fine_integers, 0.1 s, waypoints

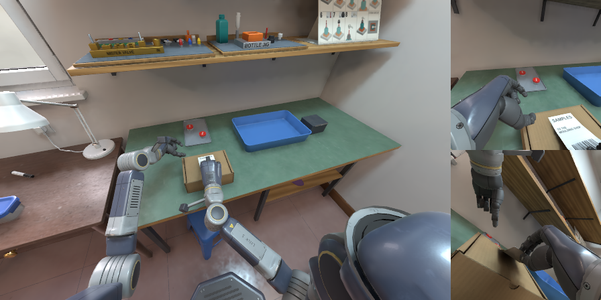R 538 -69 127, 81 -17 -56, 57 0 82, 0, tips 15 40 124, 24 51 125, 6 52 125, -11 43 56, -22 42 51. L 648 29 143, 19 -66 -73, -98 -9 -18, 26, tips 15 -18 124, 15 -76 125, 6 -43 74, -10 -40 66, -21 -39 60. Base. Head -16 44. Camera 112 -22 624, 69 -20 -70, -28 -96 0
53844,-6853,12675,16632,15199,6972,0,1473,3964,12366,2394,5119,12518,612,5175,12486,-1053,4259,5609,-2219,4198,5110,64831,2882,14263,18796,-18336,9050,2611,1493,-1840,12431,1532,-7553,12527,633,-4349,7427,-980,-4023,6599,-2091,-3943,5963,0,0,0,-2818,7669

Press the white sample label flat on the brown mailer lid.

53134,-6909,11196,16640,15206,6970,20,1566,4473,12211,2318,4835,12414,578,4795,12294,-1071,4275,5576,-2179,4203,5121,64830,2933,14291,18696,-18393,9068,2670,1500,-1762,12457,1533,-7563,12527,632,-4349,7455,-1024,-4032,6511,-2105,-3943,5873,9,-7,-1,-2770,7662
